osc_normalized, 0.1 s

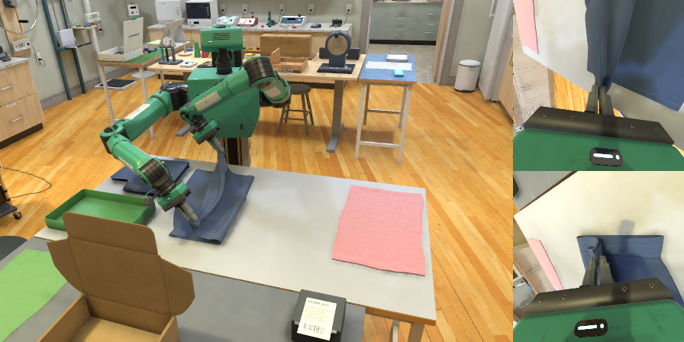R 763 -63 71, 16 59 -79, -21 -76 -61, 6. L 338 -9 127, 15 58 -80, -21 -77 -60, 4. Base. Camera 1886 219 854, -88 -4 -47, -3 100 -3

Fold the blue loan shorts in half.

[-0.004, -0.018, -0.027, 0.037, -0.012, 0.000, 0.87, -0.016, -0.043, -0.065, 0.038, -0.006, -0.006, 1.00, 0.000, 0.000, 0.000]
